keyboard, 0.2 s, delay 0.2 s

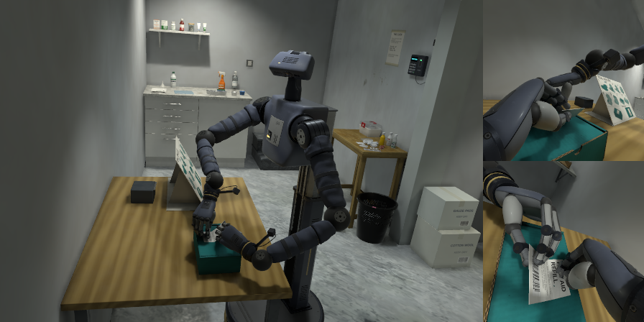R -77 773 1265, 4 99 -12, -31 -11 -95, 0, tips 13 48 121, 21 50 125, 2 47 123, -12 51 121, -28 53 109. L -7 739 1265, -33 33 89, 77 64 5, 2, tips 15 -38 124, 21 -56 125, 4 -54 125, -12 -51 121, -27 -52 109. Base. Camera 861, 3 34 94, 100 -8 0

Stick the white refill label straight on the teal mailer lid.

R> thumb -3 -16 6 index 1 7 4 middle -1 4 2 ring 0 -2 0 little 0 -2 0 L> z31 thumb 0 5 -1 ring 0 -2 0 little 0 -1 0
